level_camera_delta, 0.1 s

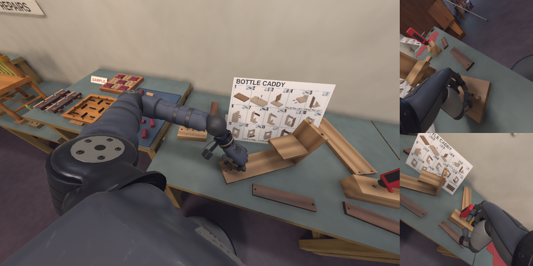R 546 254 12, 0 100 0, 20 0 98, 7, tips 17 31 106, 18 63 108, 7 44 74, -10 40 66, -21 39 59. L 138 528 243, 0 100 0, -88 0 48, 0, tips 18 -36 106, 19 -55 108, 7 -45 62, -10 -42 56, -22 -42 51. Base. Head 40 51. Camera 568, 0 77 63, 100 0 0

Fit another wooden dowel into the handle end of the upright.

R500500500500500500501t500500500i500499500m499500500r500500500l500500500 L500501500500500500501t501497498i501504498m500500500r499500501l500500500 B500500500 E499500
